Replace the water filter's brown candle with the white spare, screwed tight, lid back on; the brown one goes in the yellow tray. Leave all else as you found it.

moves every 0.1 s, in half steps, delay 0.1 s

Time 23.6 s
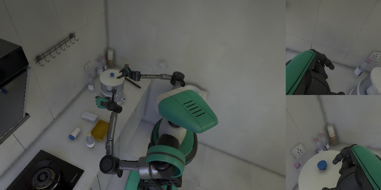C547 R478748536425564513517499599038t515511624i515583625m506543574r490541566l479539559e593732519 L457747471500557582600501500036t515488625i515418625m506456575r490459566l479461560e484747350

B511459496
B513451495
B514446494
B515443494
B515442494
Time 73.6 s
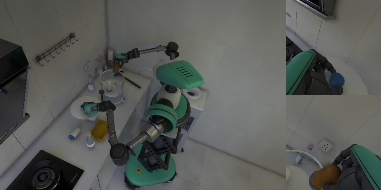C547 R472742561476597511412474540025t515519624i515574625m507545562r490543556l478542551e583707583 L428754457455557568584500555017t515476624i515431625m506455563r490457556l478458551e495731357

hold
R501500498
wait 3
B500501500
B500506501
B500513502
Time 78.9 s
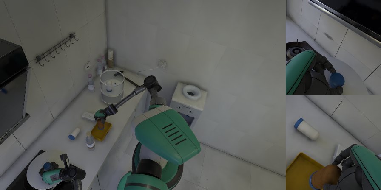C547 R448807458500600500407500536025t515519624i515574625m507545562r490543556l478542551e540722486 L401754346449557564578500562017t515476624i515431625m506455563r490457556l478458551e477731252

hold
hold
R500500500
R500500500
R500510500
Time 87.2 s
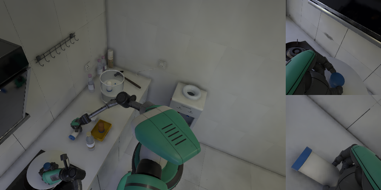C547 R401832451500600500406500535028t515516624i515574625m507544570r490540562l479539556e495738459 L401754346449557564578500562017t515476624i515431625m506455563r490457556l478458551e477731252

R492462480
R489460472m500500497r500501498l500501499
R487462465
R485466458e486480486
R483472453m500501499r499501499l500501499
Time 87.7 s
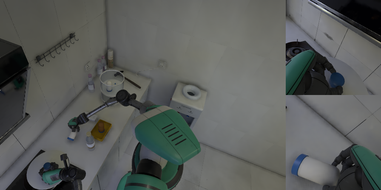C547 R399823446500600500406500535028t515516625i515574625m507544566r491540559l479540553e494733459 L401754346449557564578500562017t515476624i515431625m506455563r490457556l478458551e477731252

R483480449
R483490449
R484498450r500501499
R485502454
R487506461
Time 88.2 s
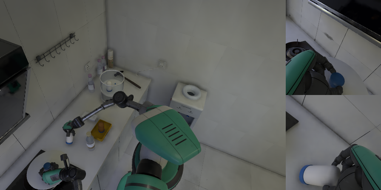C547 R394818432500600500406500535028t515516625i515574625m507545565r490541558l478541553e489732453 L401754346449557564578500562017t515476624i515431625m506455563r490457556l478458551e477731252

R489510471
R492510480
R497508490
hold
R501504503
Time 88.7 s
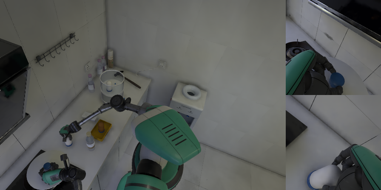C547 R391819424500600500406500535028t515516625i515574625m507545565r490542558l479541552e486734447 L401754346449557564578500562017t515476624i515431625m506455563r490457556l478458551e477731252

hold
hold
Rt500504500i500496500
Rt499500500i500499500
Rt500499500i500501500
Rt500498500i500502500
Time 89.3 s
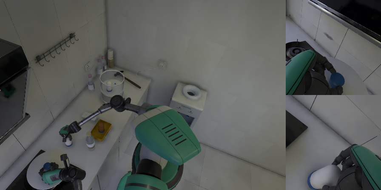C547 R391819424500600500406500535029t515515625i515574625m507545565r490542558l479541552e486734447 L401754346449557564578500562017t515476624i515431625m506455563r490457556l478458551e477731252

Rt500498500i500503500
Rt500497500i500503500
Rt500495500i500507500m500499504r500500502l500499502
Rt500497500m500500506r500500504
Rm500499507r500499503l500499505
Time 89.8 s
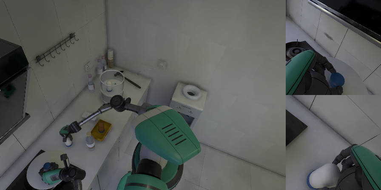C547 R391819425500600500406500535037t515510625i515580625m507544567r490542559l478540553e486734447 L401754346449557564578500562017t515476624i515431625m506455563r490457556l478458551e477731252

Rm500500505
R501498498m500500504r500500502l501499504 Lt503481495i502516496
R502496494r500500502e498492499
R501496492e497490497
Rr500500502l500500501
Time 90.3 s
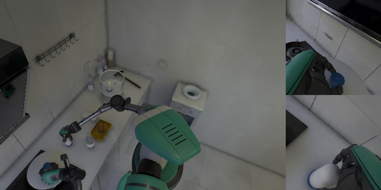C547 R391819424500600500406500535039t515510625i515583625m507544574r490541563l479539559e485734447 L401754346449557564578500562017t516476624i515431626m506455563r490457556l478458551e477731252

R501498498r500500502
Rr500500502
hold
Rt500503500i500495500r500499501
hold
Rt500503500i500495500
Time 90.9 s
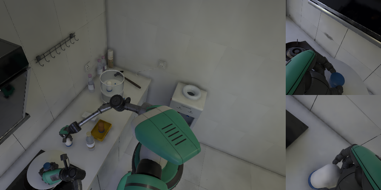C547 R391819424500600500406500535036t515511625i515580625m507544574r490540565l479539560e485733446 L401754346449557564578500562017t516475624i515431626m506455563r490457556l478458551e477731252

Rt500503500i500495500
Rt500503500i500495500
Rt500504500i500495500
Rt500504500i500501500 Lt501482495
Rt500500499i500499500
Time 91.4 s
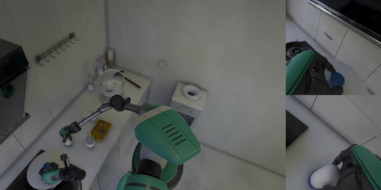C547 R391819424500600500406500535029t515515625i515575626m507544574r490540566l479539560e485733446 L401754346449557564578500562017t516475624i515431626m506455563r490457556l478458551e477731252

Rt501516497i502482496m500500499r500500499l500500499
Rt502531492i505465489m500500497r500500497l501500497
Rt504544484i507457481
Rt504544484m500500497r500500497l501501497
R500494500t505546483i506458481m500500497r500500497l501501497
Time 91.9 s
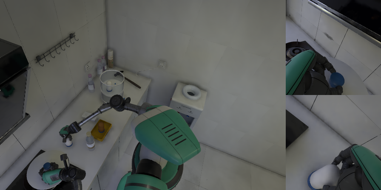C547 R391819424500600500406500535026t515517624i516572625m507544571r490540563l479539557e485733446 L401754346449557564578500562017t515475624i515431626m506455563r490457556l478458551e477731252

R502484501t505545483m500500497
R511464506501500503500m500500497r500500497l500500498
R527442514502500507500
R545424523500500511500i508457481m500500497r500501497l500500498
R559412532502500513500e557442583
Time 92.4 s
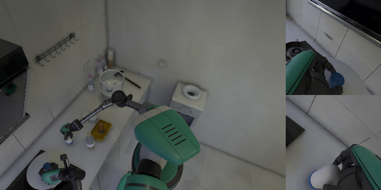C547 R395810426497600501406497535025t515518624i514573625m507544567r491540559l479540554e488729452 L401754346449557564578500562017t515475624i515431626m506455563r490457556l478458551e477731252

R566406535503498514500m500500497l500501498e567442580
R569406534503498514500e575452574
R567406533503498514500m500501498r499501499e578460565
R566408535502500511500
R563406536502500511500r499501499l500501499
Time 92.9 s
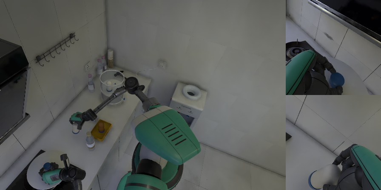C547 R411785435483598504407483533026t515518624i514573625m507545563r490541557l479541551e506716472 L401754346449557564578500562017t515475624i515431626m506455563r490457556l478458551e477731252

R563408538503498510500
R558404540504498508500
R554404543504500506500r500502499
R550406544504500501500
R544408544
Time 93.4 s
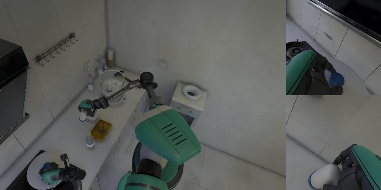C547 R427760446475596507409474533026t515518624i514573625m507545563r490543556l478542551e529711484 L401754346449557564578500562017t515475624i515431626m506455563r490457556l478458551e477731252

R536418541503500499500
R528432534503500499500
R520454522
R509478510
hold
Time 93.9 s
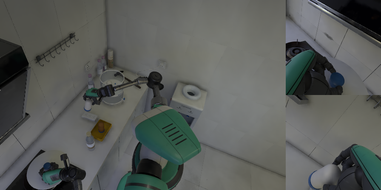C547 R434744454475597508409474532026t515518624i514573625m507545563r490543555l478542550e543711486 L401754346449557564578500562017t515475624i515431626m506455563r490457556l478458551e477731252

hold
hold
B500497500
B500491499
B499484498
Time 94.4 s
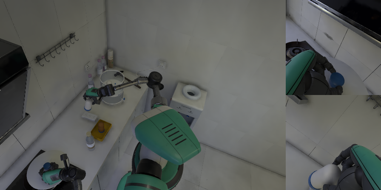C547 R434743454475597508409474532026t515518624i514573625m507545563r490543555l478542550e543711486 L401754347449557564578500562017t515475624i515431626m506455563r490457556l478458551e477731253

R502500507500500500500 B499477497
B499470496
B499465495
B499460495
B498456494
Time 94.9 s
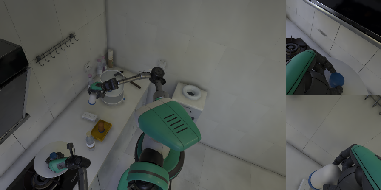C547 R439743469476597509409474533026t515518624i514573625m507545563r490543555l478542550e548711499 L404754361450557565579500561017t515475624i515431626m506455563r490457556l478458551e479731266

B498452494
B498449493
B498446493
B498444493
B498443493
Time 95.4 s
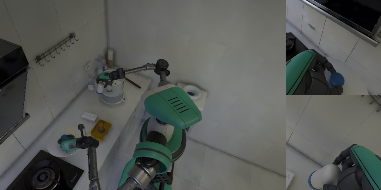C547 R448743496476597509410474535026t515518624i514573625m507545563r490543555l478542550e558711524 L411754390451557566581500559017t515475624i515431626m506455563r490457556l478458551e483731293

B498443492
B498443492
B498445493
B498448494
B498451494
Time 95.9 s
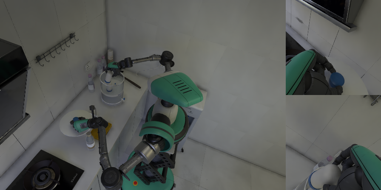C547 R461743532476597510411474538026t515518624i514573625m507545563r490543555l478542550e570711554 L420754427453557567582500557017t515475624i515431626m506455563r490457556l478458551e489731325

B498454494
B498459494
B498465495
B499470496
B499476497
